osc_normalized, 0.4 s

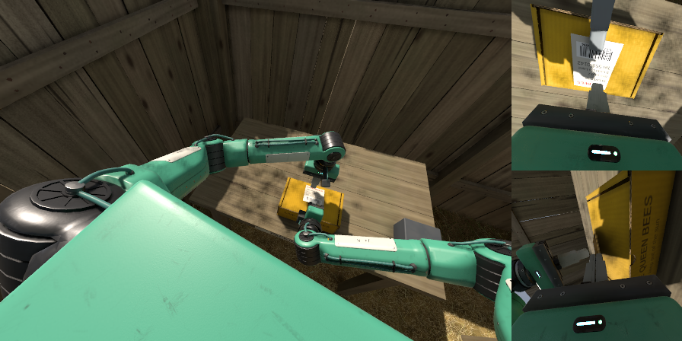R 505 20 927, 89 15 -42, -41 -7 -91, 0. L 583 47 931, -1 0 -100, -16 99 0, 0. Base. Camera 120 37 1567, 51 30 -80, 51 -86 0

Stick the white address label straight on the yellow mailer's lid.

[-0.047, -0.006, -0.166, 0.000, 0.000, 0.000, 1.00, 0.004, -0.054, -0.215, 0.000, 0.002, 0.008, 1.00, 0.000, 0.000, 0.000]
